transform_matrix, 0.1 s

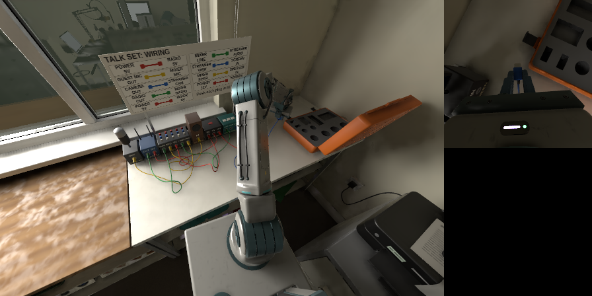R 579 -439 85, 29 -41 -87, -80 -59 1, 18. Base. Camera -3 126 639, 62 -21 -75, -32 -95 0
matrix: 0.518 -0.804 0.292 0.579 -0.693 -0.595 -0.408 -0.439 0.501 0.009 -0.865 0.085; gripper: 0.018
base: 0.000 0.000 0.000

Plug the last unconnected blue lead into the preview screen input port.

matrix: 0.687 -0.612 0.392 0.587 -0.529 -0.791 -0.308 -0.417 0.499 0.004 -0.867 0.084; gripper: 0.000
